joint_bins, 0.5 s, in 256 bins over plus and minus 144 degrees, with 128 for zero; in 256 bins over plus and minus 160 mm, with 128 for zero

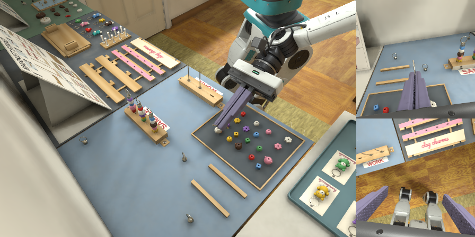R joints 105 0 -78 88 105 -102 90, 366 68 262, 0 0 -100, 0 -100 0, 128. L joints 18 97 -55 125 -5 -51 111, 470 515 94, 79 37 -49, 42 -91 -1, 1. Torso joints 345. Base. Camera 650 843 565, -13 -63 -77, -95 30 -8

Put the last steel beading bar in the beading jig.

128 128 128 128 128 128 128 255 120 106 119 128 88 98 132 1 128 128 128 128
